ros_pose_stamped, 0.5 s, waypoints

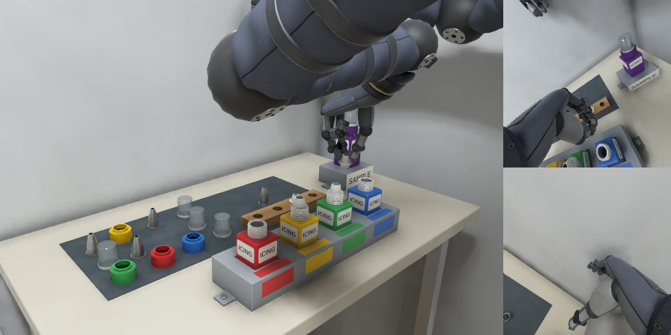R 681 -190 314, 0 0 -100, 100 0 0, 96, tips 15 -12 123, 21 106 124, 4 106 125, -13 107 122, -28 104 102. L 434 -142 132, 1 -1 -100, -100 0 -1, 8, tips 15 -33 124, 23 -55 125, 7 -57 126, -10 -40 61, -21 -40 55. Camera 21 504 374, 67 -66 -34, -70 -72 0
right_pose: {position: {x: 0.6805, y: -0.1897, z: 0.3141}, orientation: {x: -0.707, y: -0.707, z: 0.000, w: 0.001}}
right_gripper: {position: 0.0960}
right_thumb: {thumb_x: 0.0149, thumb_y: -0.0121, thumb_z: 0.1231}
right_index: {index_x: 0.0211, index_y: 0.1057, index_z: 0.1242}
right_middle: {middle_x: 0.0040, middle_y: 0.1063, middle_z: 0.1253}
right_ring: {ring_x: -0.0125, ring_y: 0.1067, ring_z: 0.1216}
right_little: {little_x: -0.0281, little_y: 0.1044, little_z: 0.1022}
left_pose: {position: {x: 0.4342, y: -0.1424, z: 0.1325}, orientation: {x: -0.709, y: 0.706, z: -0.004, w: 0.000}}
left_gripper: {position: 0.0082}
left_thumb: {thumb_x: 0.0152, thumb_y: -0.0328, thumb_z: 0.1241}
left_index: {index_x: 0.0233, index_y: -0.0551, index_z: 0.1252}
left_middle: {middle_x: 0.0067, middle_y: -0.0568, middle_z: 0.1255}
left_ring: {ring_x: -0.0097, ring_y: -0.0400, ring_z: 0.0607}
left_little: {little_x: -0.0212, little_y: -0.0395, little_z: 0.0553}

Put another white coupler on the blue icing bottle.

right_pose: {position: {x: 0.6806, y: -0.1900, z: 0.3139}, orientation: {x: -0.707, y: -0.707, z: 0.000, w: 0.000}}
left_pose: {position: {x: 0.3837, y: -0.1317, z: 0.1303}, orientation: {x: -0.709, y: 0.705, z: 0.001, w: 0.000}}
left_gripper: {position: 0.0000}
left_thumb: {thumb_x: 0.0151, thumb_y: -0.0439, thumb_z: 0.1211}
left_index: {index_x: 0.0223, index_y: -0.0500, index_z: 0.1240}
left_middle: {middle_x: 0.0055, middle_y: -0.0488, middle_z: 0.1225}
left_ring: {ring_x: -0.0096, ring_y: -0.0410, ring_z: 0.0568}
left_little: {little_x: -0.0213, little_y: -0.0408, little_z: 0.0526}
